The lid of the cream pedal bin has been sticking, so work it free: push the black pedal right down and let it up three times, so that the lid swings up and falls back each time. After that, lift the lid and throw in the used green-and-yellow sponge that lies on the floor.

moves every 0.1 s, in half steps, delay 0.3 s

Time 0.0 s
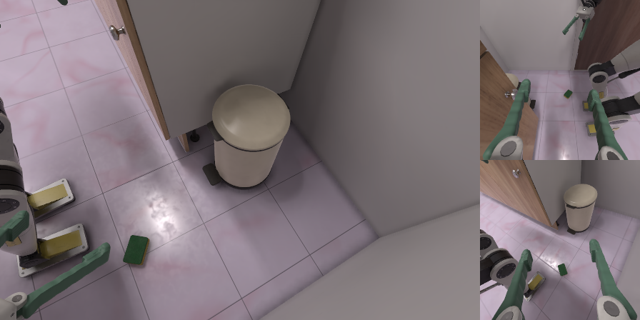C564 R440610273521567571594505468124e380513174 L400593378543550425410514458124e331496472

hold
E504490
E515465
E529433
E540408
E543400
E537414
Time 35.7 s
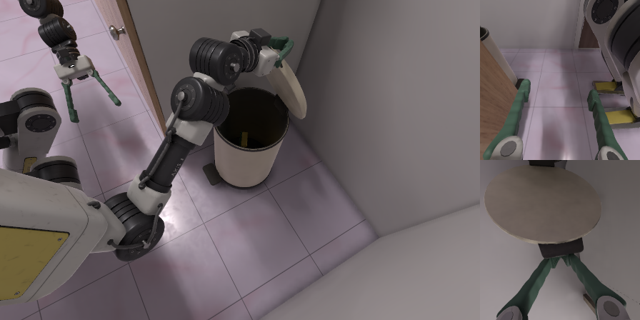C564 R535613389564538567428500569001e456634282 L400678378543550424410514458124e317594473

R415504436513500487540e424520411
R421502441513502487540e417514422
R438502452511502489540e425508441
R457502466507500493540e443504459
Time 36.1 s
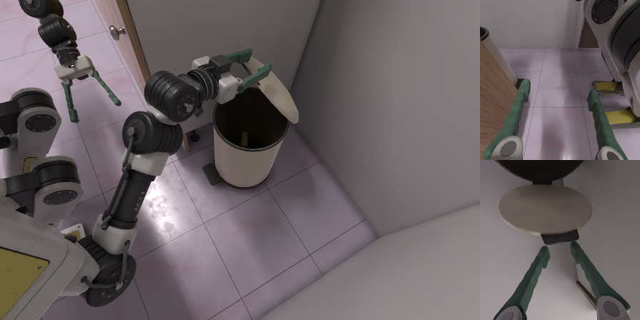C564 R517616376566529569428500569054e443640263 L400678378543550424410514458124e317594473

R480500482504500496534e468502479
Re488502495
R500500500
hold
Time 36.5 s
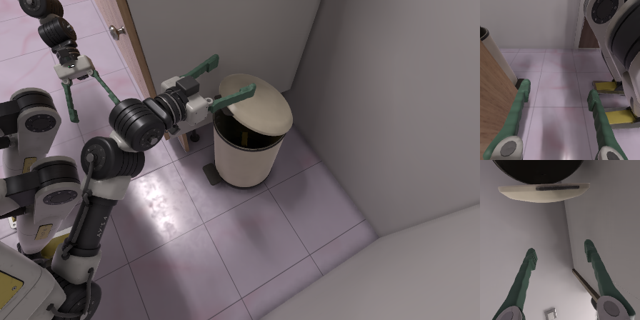C564 R505616367568520571428500569112e428642249 L400679378543550424410514458124e317594473

hold
hold
hold
hold
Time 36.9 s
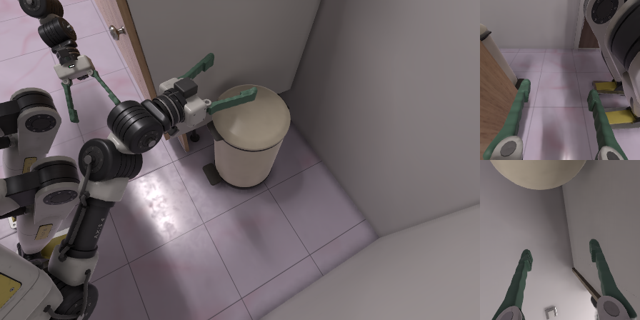C564 R504616366568519571428500569124e427642248 L400678378543550424410514458124e317594473

hold
hold
hold
hold
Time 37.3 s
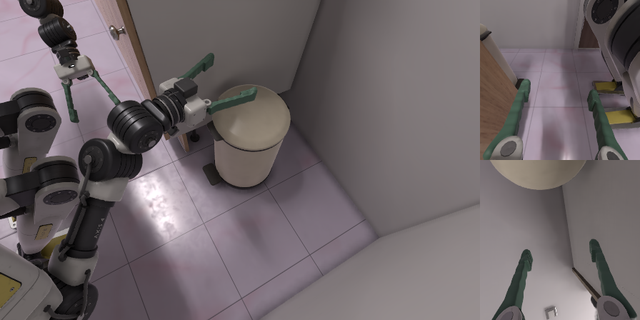C564 R504616366568519571428500569124e427642248 L400678378543550424410514458124e317594473

hold
hold
hold
hold
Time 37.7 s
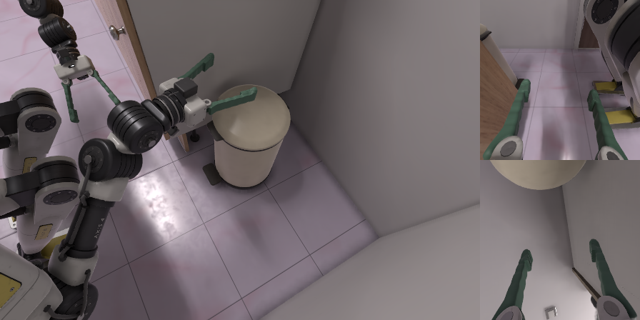C564 R504616366568519571428500569124e427642248 L400678378543550424410514458124e317594473

done
